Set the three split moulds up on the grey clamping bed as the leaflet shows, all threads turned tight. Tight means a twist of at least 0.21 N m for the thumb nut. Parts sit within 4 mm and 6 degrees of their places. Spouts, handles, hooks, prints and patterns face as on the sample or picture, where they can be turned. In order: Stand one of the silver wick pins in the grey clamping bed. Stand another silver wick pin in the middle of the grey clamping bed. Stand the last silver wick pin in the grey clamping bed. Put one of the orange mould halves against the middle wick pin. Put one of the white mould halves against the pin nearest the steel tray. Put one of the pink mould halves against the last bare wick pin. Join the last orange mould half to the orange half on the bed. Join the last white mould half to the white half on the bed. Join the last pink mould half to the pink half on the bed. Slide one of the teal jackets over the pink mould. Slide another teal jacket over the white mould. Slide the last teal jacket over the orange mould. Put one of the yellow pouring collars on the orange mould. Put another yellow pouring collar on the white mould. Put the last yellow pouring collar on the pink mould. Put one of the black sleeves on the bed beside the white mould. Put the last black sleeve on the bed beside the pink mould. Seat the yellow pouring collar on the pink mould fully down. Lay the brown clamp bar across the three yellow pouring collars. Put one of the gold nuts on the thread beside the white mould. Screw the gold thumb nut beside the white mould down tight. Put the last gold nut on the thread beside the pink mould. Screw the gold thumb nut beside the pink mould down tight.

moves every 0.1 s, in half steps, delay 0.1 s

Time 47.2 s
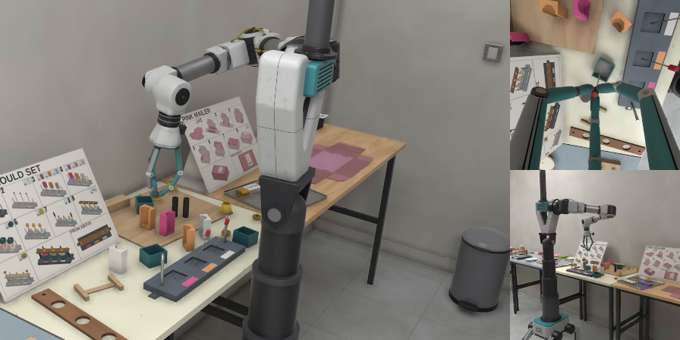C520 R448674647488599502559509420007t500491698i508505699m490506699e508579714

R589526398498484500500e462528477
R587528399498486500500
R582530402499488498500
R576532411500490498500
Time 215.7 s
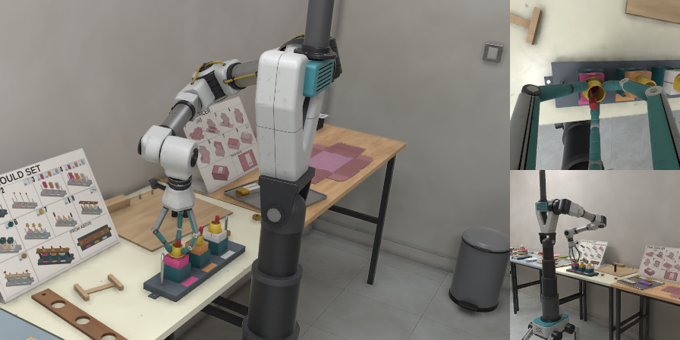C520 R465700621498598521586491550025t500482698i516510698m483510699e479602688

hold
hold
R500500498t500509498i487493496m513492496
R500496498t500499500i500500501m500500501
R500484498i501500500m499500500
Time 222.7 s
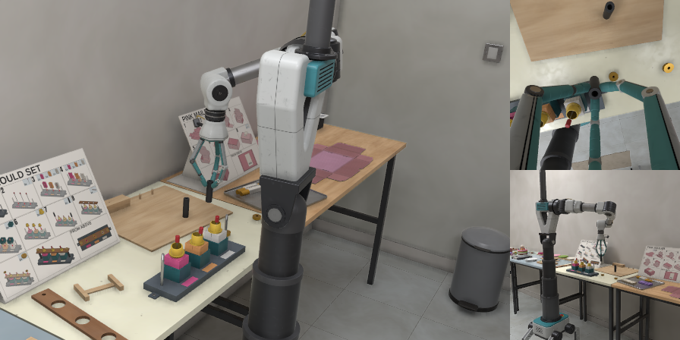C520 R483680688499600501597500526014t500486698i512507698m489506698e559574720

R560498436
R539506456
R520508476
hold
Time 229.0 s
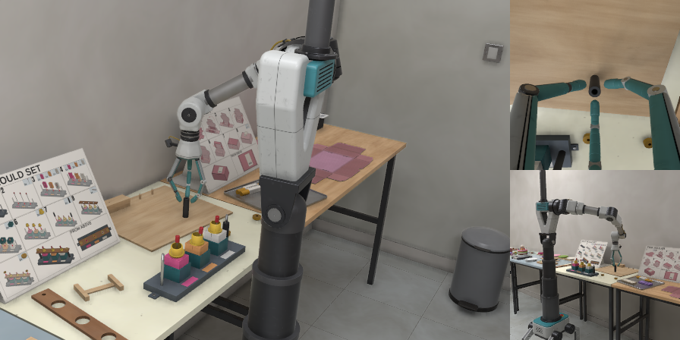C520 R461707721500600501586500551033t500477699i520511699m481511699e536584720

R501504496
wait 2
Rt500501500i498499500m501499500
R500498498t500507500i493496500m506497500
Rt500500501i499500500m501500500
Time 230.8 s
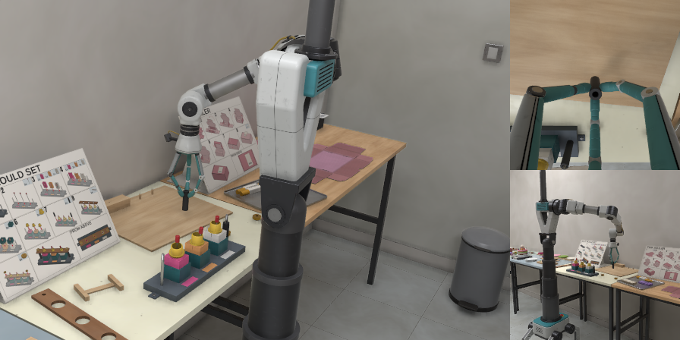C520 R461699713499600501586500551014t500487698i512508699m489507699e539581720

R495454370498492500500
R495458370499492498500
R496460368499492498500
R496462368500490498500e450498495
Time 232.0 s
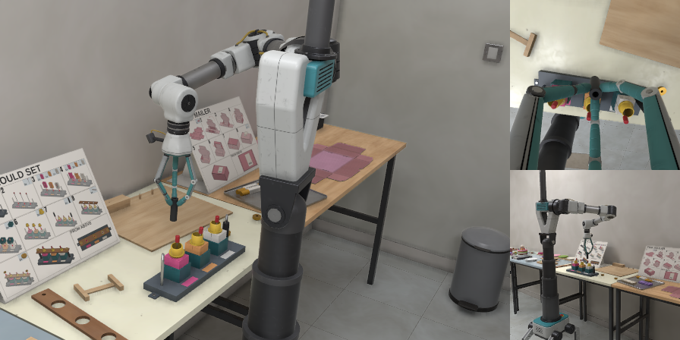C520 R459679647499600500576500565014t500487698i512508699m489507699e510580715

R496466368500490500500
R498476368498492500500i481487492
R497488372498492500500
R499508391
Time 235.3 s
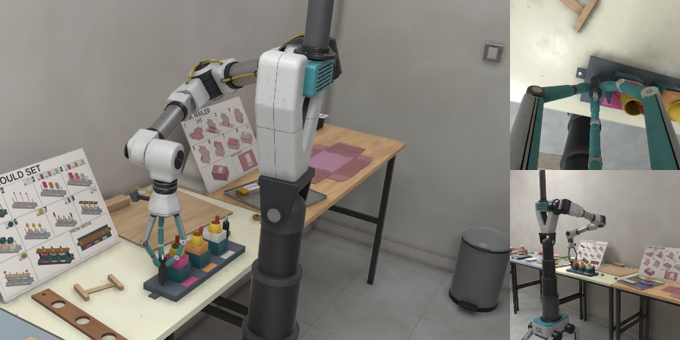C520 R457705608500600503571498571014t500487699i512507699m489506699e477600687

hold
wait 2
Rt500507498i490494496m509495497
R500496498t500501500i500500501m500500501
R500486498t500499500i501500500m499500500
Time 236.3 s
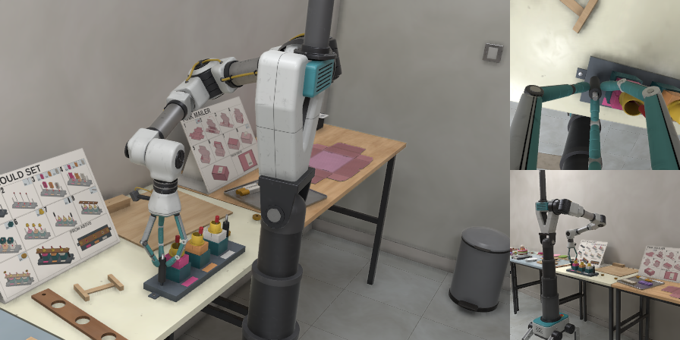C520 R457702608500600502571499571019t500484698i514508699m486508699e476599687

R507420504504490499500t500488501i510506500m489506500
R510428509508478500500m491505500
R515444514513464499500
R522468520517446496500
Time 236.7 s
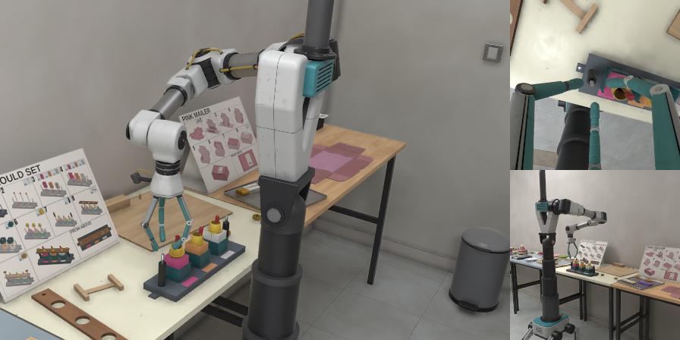C520 R458690609499600505565497576043t500472699i524514699m476514699e475592688

R526486522522434493500
R528500523525428491500
R528506523525432489500
R522506520519444490500
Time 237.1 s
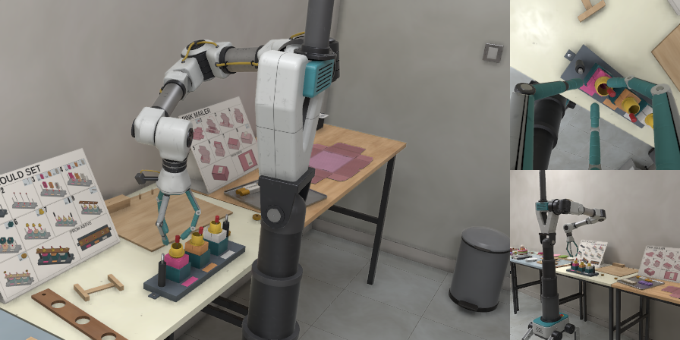C520 R462687614498598517531484594044t500472699i525514699m476514699e471586685

R519506517514460493500
R512502509507478496500
hold
hold
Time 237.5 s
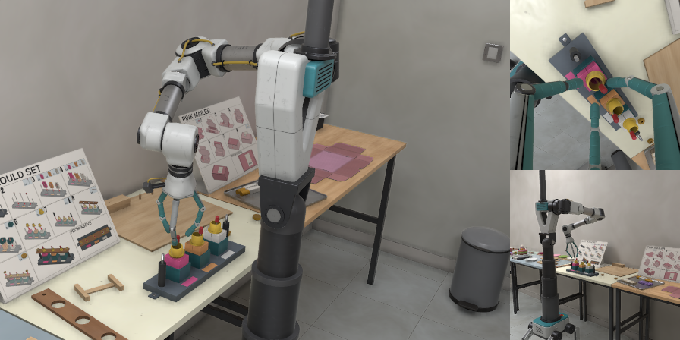C520 R465688618498597524509476597044t500472699i525514699m476514699e467584682

R500498498
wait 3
R500512500
R501524504
R501534506e504512501
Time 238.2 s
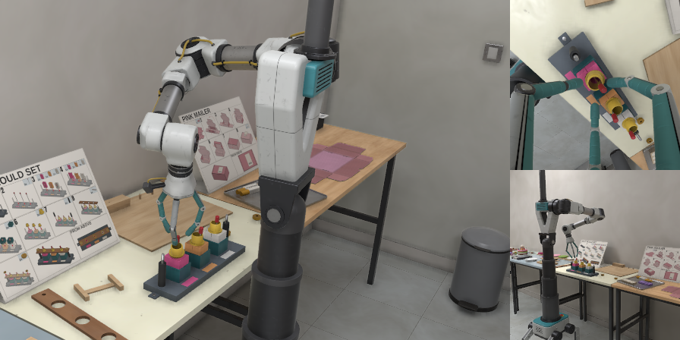C520 R465689618498597525509476597044t500472699i525514699m476514699e467584682

R500536508
R499536506
R501534506500500498500
R501528506
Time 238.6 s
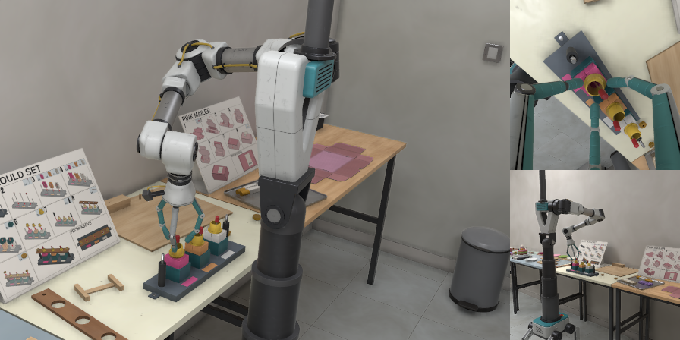C520 R465695619498597525509476597044t500472699i525514699m476514699e468587682

R501522504
R500512502
hold
R500500498
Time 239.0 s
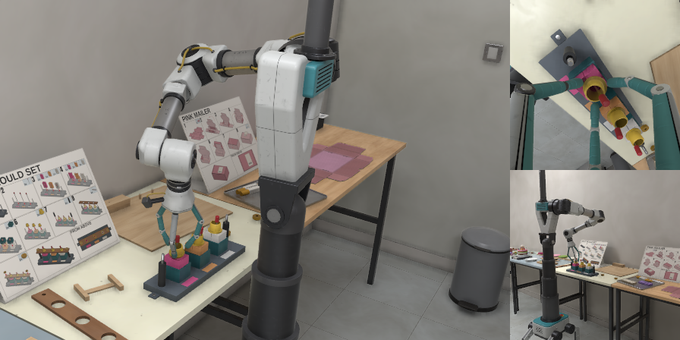C520 R465699621499597525508475597044t500472699i525514699m476514699e469589682

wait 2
Rt500505500i496498500m504498500
R501500496t500510500i491495500m509495500
Rt500503499i495497499m505497499
Rt500500501i500500501m500500501
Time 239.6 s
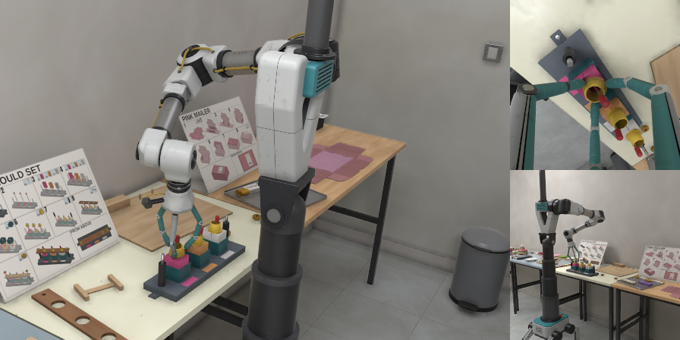C520 R465700621499597525508475597035t500477699i521512699m479512699e469589682

Rt500502500i498499500m502499500
Rt500510498i489494497m511494497
Rt500516495i481489493m519489493
R502498499t500516494i480488492m521488492
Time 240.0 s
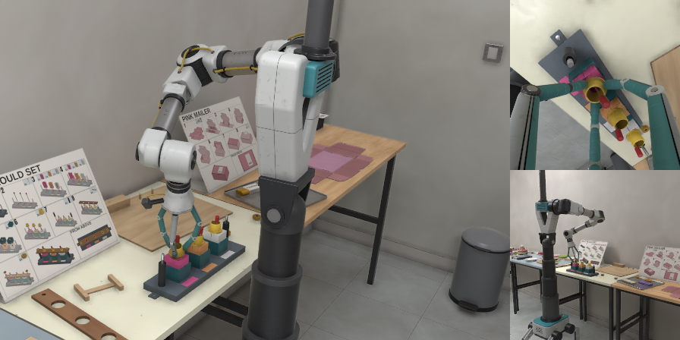C520 R465700621499597525508475597028t500480699i518510699m482510699e469590682

Rt500515495
hold
R500494500496500501500
R500488500488500499500
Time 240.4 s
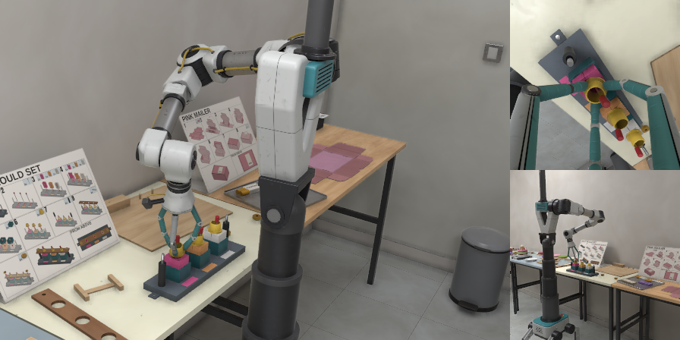C520 R465700621499597525508475597026t500482698i517510699m483510699e469590682

R501486502478500499500
R501488504471500500500
R501492506467500499500
R499494506469500499500
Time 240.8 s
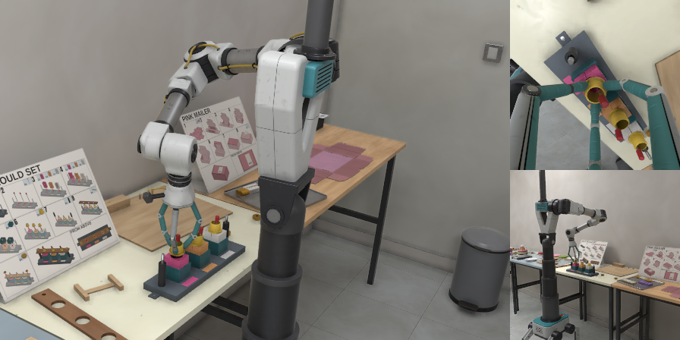C520 R465699621499599515508486599026t500482698i517510699m483510699e474588689

R500496502478500499500
hold
R501498496
hold
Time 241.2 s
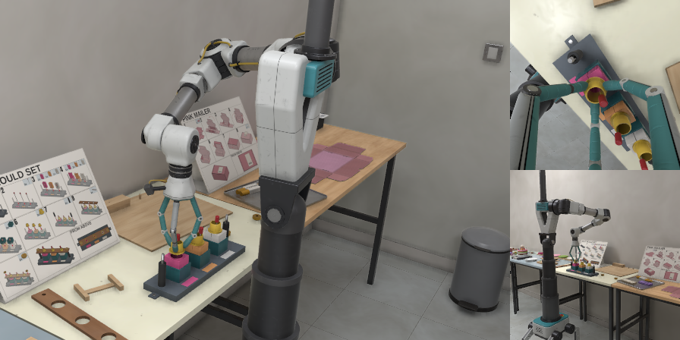C520 R465698621500600500508500600026t500482698i517510699m483510699e483587698

hold
hold
hold
R500506498
R500512498
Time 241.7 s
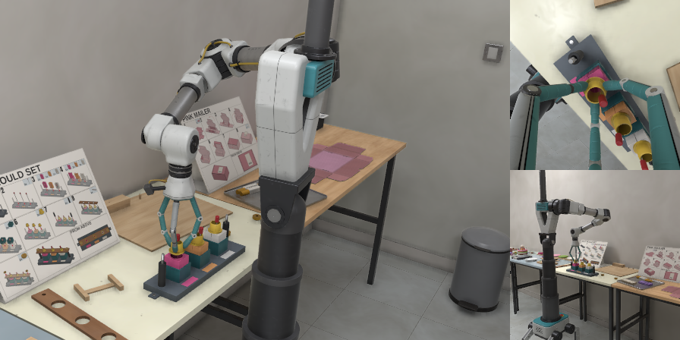C520 R465698621500600500508500600026t500482698i517510699m483510699e483587698

R500518498
R501516496
hold
R503504497
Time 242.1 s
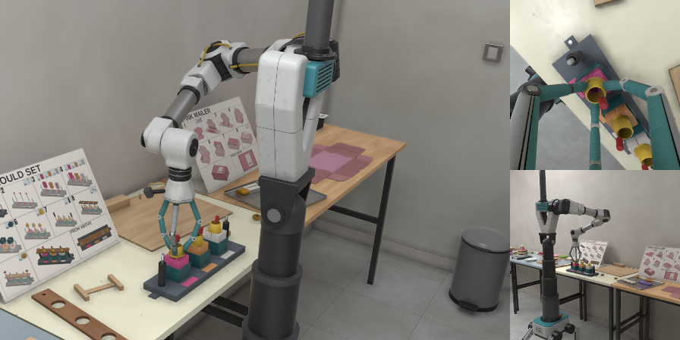C520 R465701621500600500508500600026t500482698i517510699m483510699e483588698

R502500499
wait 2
Rt500507499i490494497m510494497
R500498498t500501500i500500501m500500501
Rt500499500i501501500m499501500
R500496498t500499500i501501500m499501500
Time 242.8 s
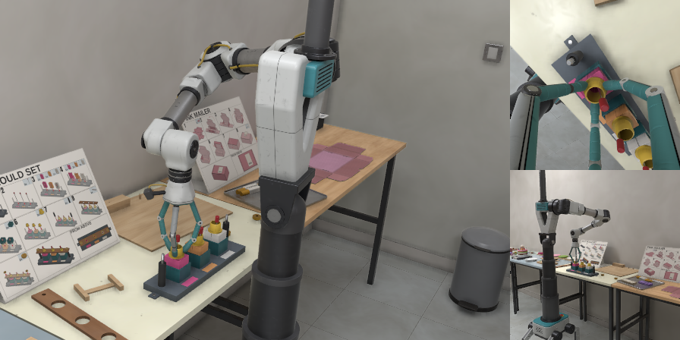C520 R465701621500600500508500600028t500480699i518511699m482510699e483589697

R500484498t500498499i501501499m499501499
R501466496t500498500i502501500m498501500
R497442493t500491500i508504500m492504500
R493424488t500485501i513507501m488507501e497454505
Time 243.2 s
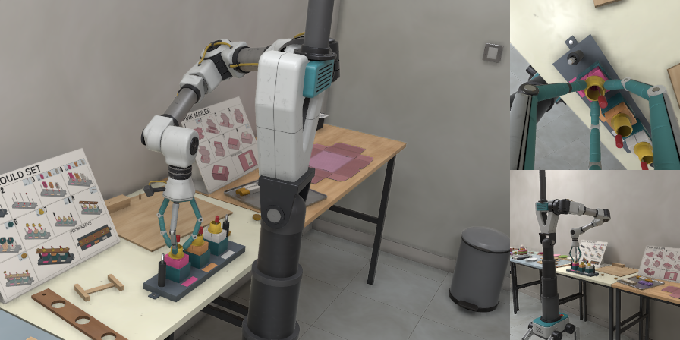C520 R465698621500600500508500600033t500478698i520512699m480512699e484587698

R479424477501500502500t500483501i514508501m486508501
R465440463
R445470444503502503500m495503500
R428496428505504505500
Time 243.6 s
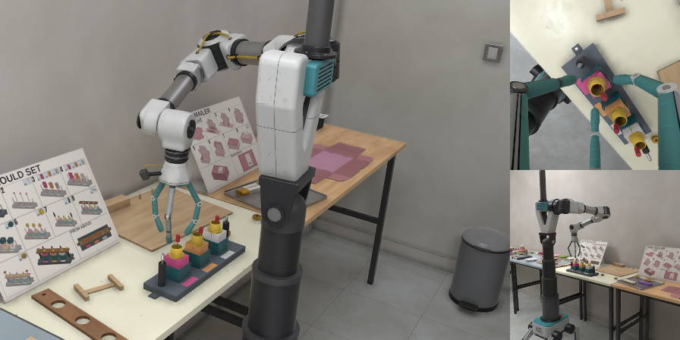C520 R461687617499600500508500600067t500460699i534520700m466520700e481581697

R417526415507504506500i501500500
R412544410506502508500
R412558410506502508500e432542396
R412562412506504510500
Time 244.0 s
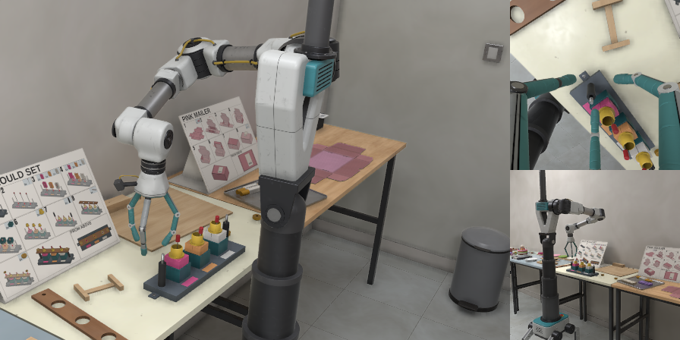C520 R446691603496600504510496599068t500460699i535520700m465520700e468585683

R412564412506504512500
R412564412506504512500
R412562412506502512500
R413562414506502510500
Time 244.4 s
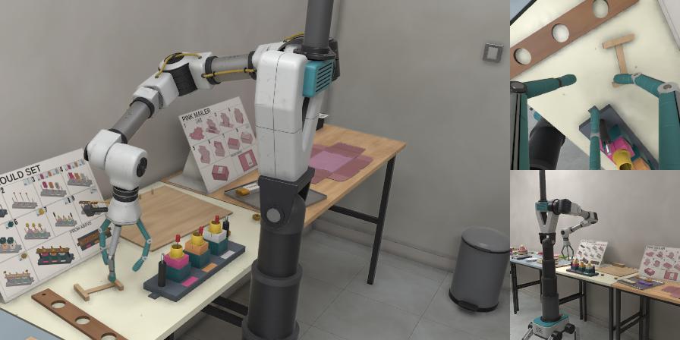C520 R430702589491599508513493599068t500460699i535520700m465521700e459592663

R417560417506502510500
R422556422504502509500
R439544437503502507500
R455532455
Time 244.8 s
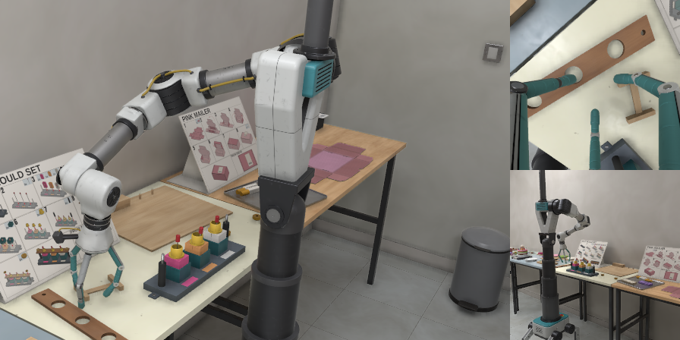C520 R416713575487598512515490598068t500460699i535520700m465521700e455601643

R475516474
hold
hold
R502498499500500502500
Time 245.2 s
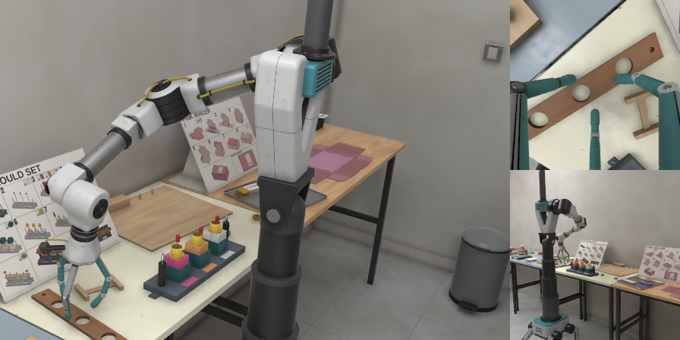C520 R411716570486598512515490598068t500460699i535520700m465521700e455604634

hold
hold
R500516498505500497500
R499530498510498494500
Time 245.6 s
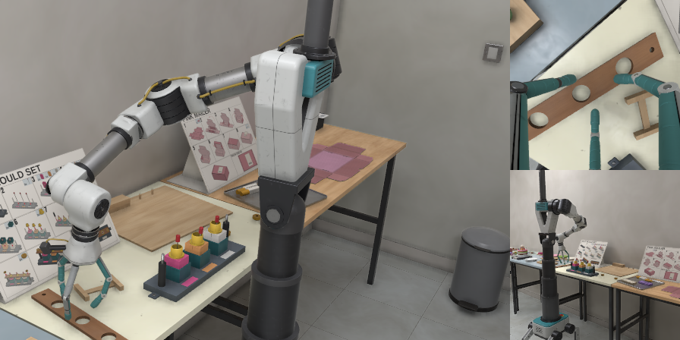C520 R411716570486598512515490598068t500460699i535520700m465521700e455604634

R501540496510498494500
R501534496
R500522498502500499500
hold
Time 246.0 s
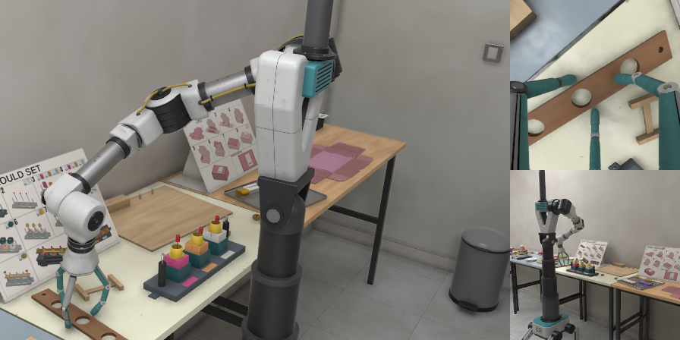C520 R411722570489598516514486598067t500461699i535520700m465521700e456608628

R501508502t500497501
hold
hold
R501506502t500504501i495497500m505497500
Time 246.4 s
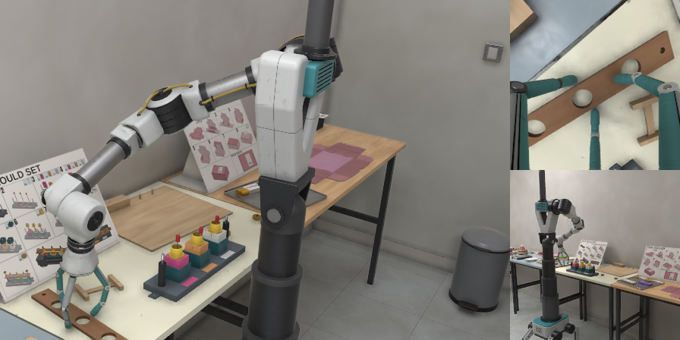C520 R411722570489598515514487598067t500462699i535520700m465521700e456608628

Rt500510501i490494500m510494500
R501504502t500511501i489494500m511494500
Rt500504500i496498499m505497499
Rt500502499i499499499m503497498
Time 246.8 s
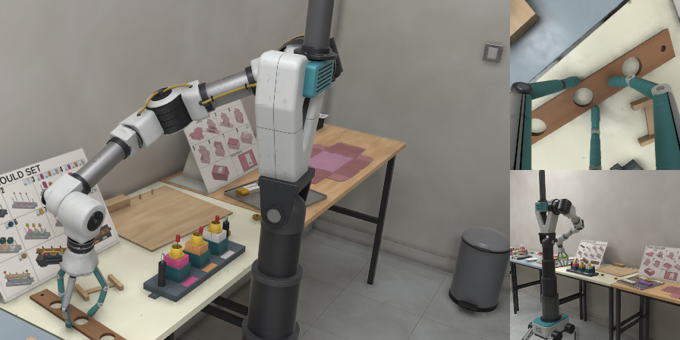C520 R411722569489598515514487598052t500467700i525515700m471518700e456608628

Rm503496498
Rt500507499i496498499m506494499
Rm505495499
hold
hold
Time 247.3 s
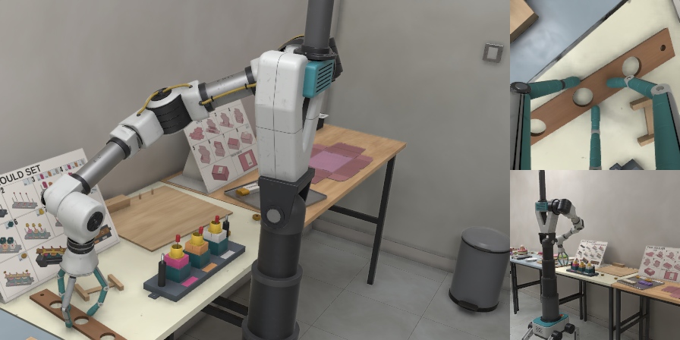C520 R411722570489598515514486598049t500466699i523513698m472517699e456608628

hold
R501502504
R503486505m504494499
R503464505
R506432508502502500500
R512410511500504500500t500503500m506496499
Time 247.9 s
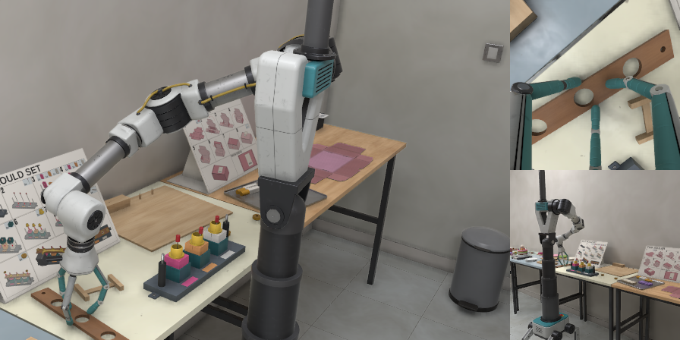C520 R411720570489598516514486598047t500469699i522513698m472517699e455607629

R522398521500508500500
R532400532500512500500
R543410545498518500500
R551424555498524500500
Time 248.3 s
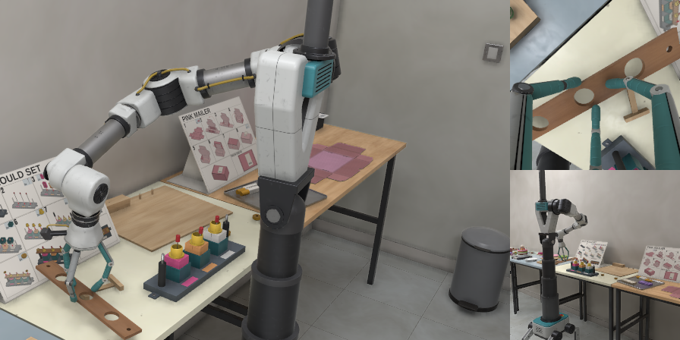C520 R414705574489598516518486597047t500468700i522513698m473517699e453597638

R557438565498530501500
R564450570498534500500
R567462573496538499500
R569472575496542499500
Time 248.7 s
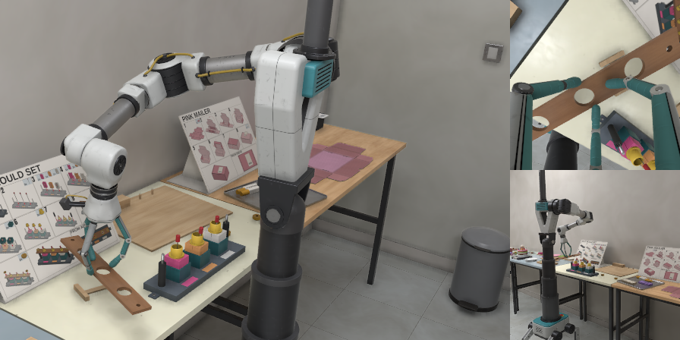C520 R423693584491598516534488593047t500468700i522513698m473518699e454590653

R569478575498544501500
R569480575498546501500
R569480574498546500500
R569480575498548500500
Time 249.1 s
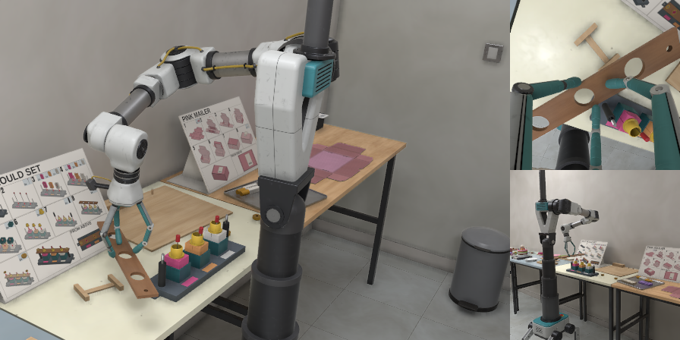C520 R435689598494599515556491582047t500468700i522513698m473518699e460588668

R569480575498548500500
R569480575498548500500
R569480574500548500500
R569480574500548498500t500504499m504494499e566490577
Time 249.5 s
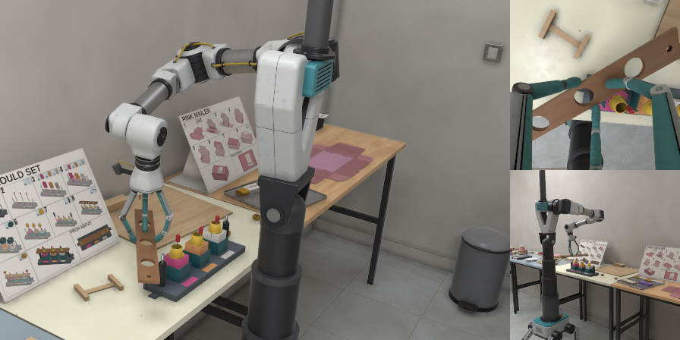C520 R447686611498599515577493563047t500468700i522513698m473518699e469587683

R567480573500548498500e569486574
R567480575500546500500e579484576
R569482575502544500500e584486573
R571482576502542500500e592488571
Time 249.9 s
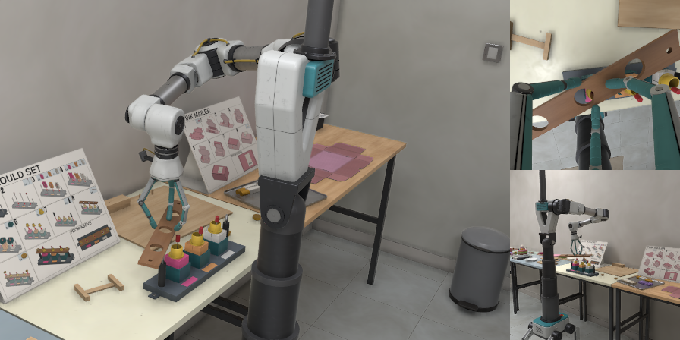C520 R458683625502599514592493539047t500469699i522513698m473517700e481585696

R571486576502540499500e595484567
R571488576502538499500
R567498573502534499500
R563508566502530500500
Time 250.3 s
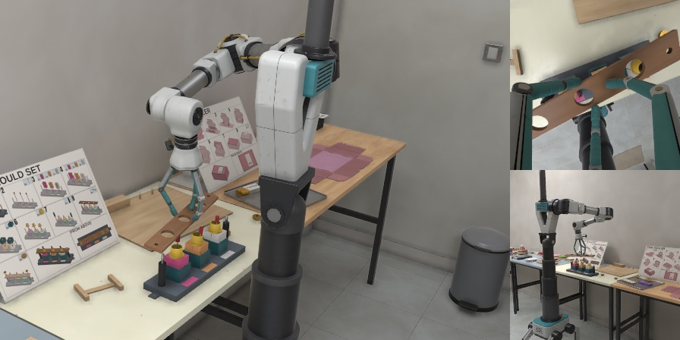C520 R471681639505599514599493515047t500469699i522513698m473517700e496583708

R546520550502520500500
R530526530502512499500
R514520511
R504510501500502498500
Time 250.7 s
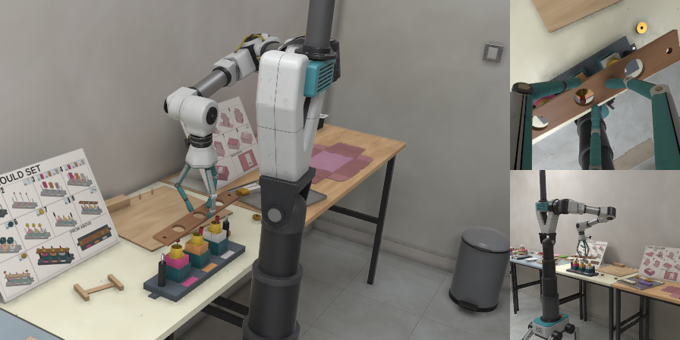C520 R480683649507599514600493501047t500469699i522513698m473517700e510583714

hold
hold
hold
R491496496495500485500
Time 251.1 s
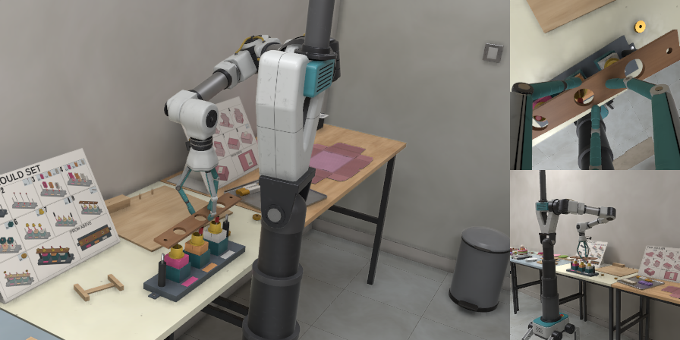C520 R480685649508599514600492500047t500469699i522513698m473517700e511584714

R481498494492498472500
R479502493492498472500
R488510491m505496498
R501508488
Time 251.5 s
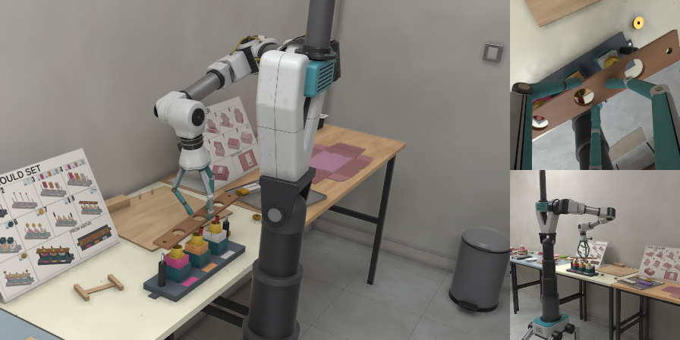C520 R478685649520597511598480501047t500469699i522513698m473517700e506584712

R510504482
R511500478
R511500478
R508502483
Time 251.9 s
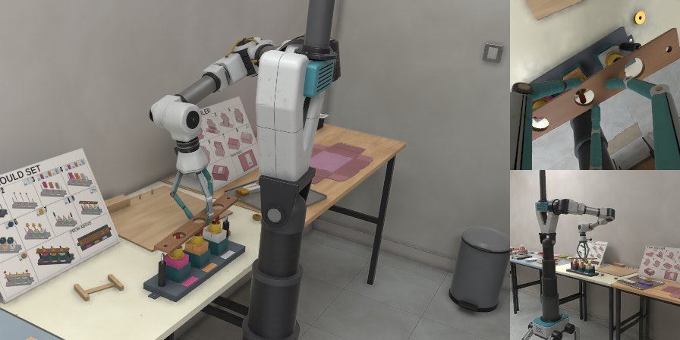C520 R479686647522597510598478502046t500469699i522513698m473518699e504586711

R507506489
R503510495m504494499
R501510496e502500500
R497506495e500498500
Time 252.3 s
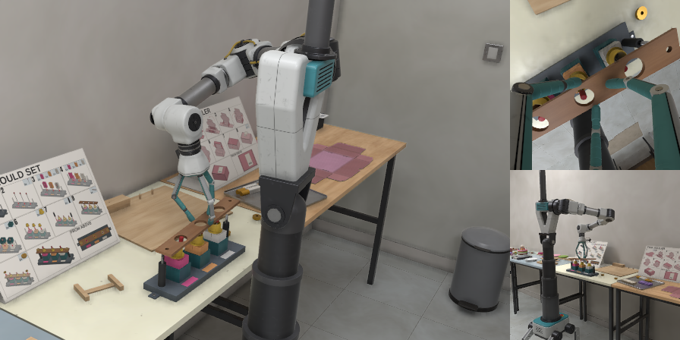C520 R480688645522597510598478502046t500469699i522513698m473518699e504587711

R497502493498500501500e505496503
R499504496490500506500
R503508503483500510500
R502510509483500510500
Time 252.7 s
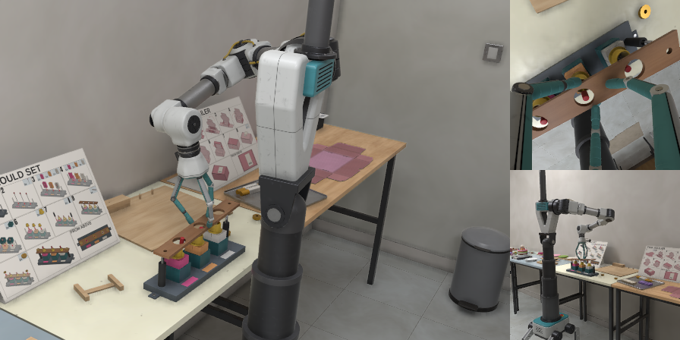C520 R480689644521597509598479502047t500469699i522513698m472517699e504587711

R500510510
R492510508
R490512508
R493508504
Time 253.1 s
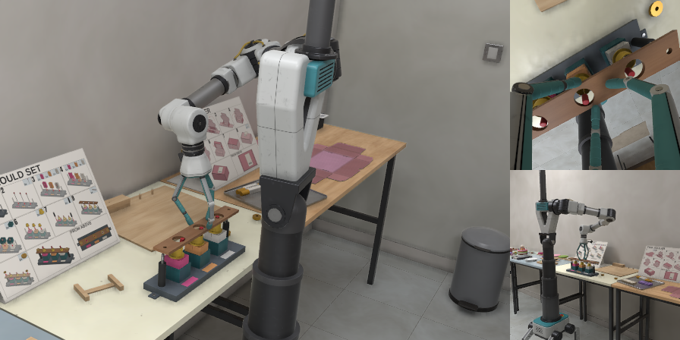C520 R479691646517599501599483503047t500469699i522513698m472517699e511587714

hold
hold
hold
hold
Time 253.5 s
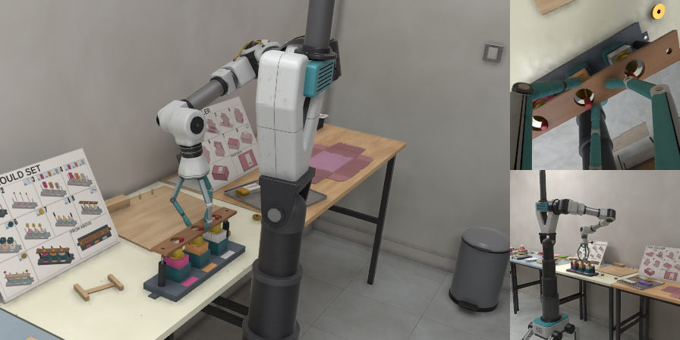C520 R478692647517599501599483503047t500469699i522513698m472517699e511587714

hold
R501504496
R503512497502500499500
R503518497
R501520496
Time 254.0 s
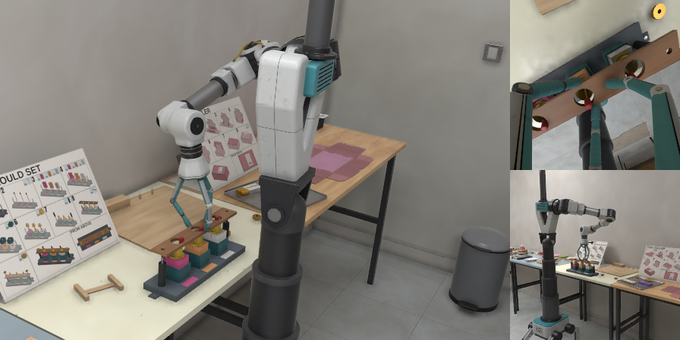C520 R478693647517599501598483503047t500469699i522513698m472517699e511588714

R501522496
R500526498
R500526498
R500522498
